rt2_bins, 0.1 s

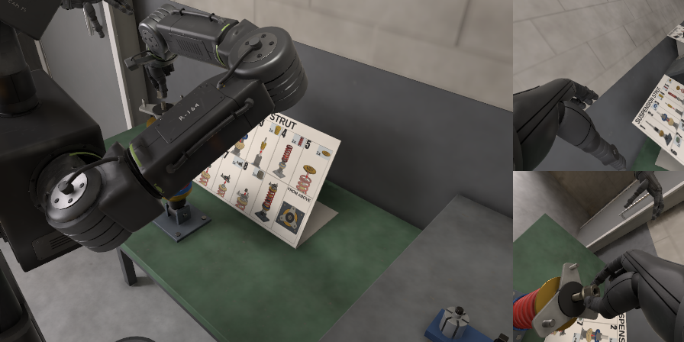R 361 140 395, 16 2 -99, 12 99 4, 6, tips 14 26 104, 17 52 105, 5 37 53, -8 36 47, -18 35 43. L 401 451 461, 41 -43 -81, -71 41 -57, 81, tips 13 10 103, 18 -89 104, 3 -90 105, -11 -90 102, -24 -88 86. Base. Camera -37 -694 835, 51 63 -59, 78 -63 0

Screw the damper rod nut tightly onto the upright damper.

0 128 128 127 129 126 128 255 128 128 128 128 128 128 128 128 128 128 128 128 128 128 128 128 128 128 128 128 128 0 128 128 128 128 128 128 128 128 128 128 128 128 128 128 128 128 128 128
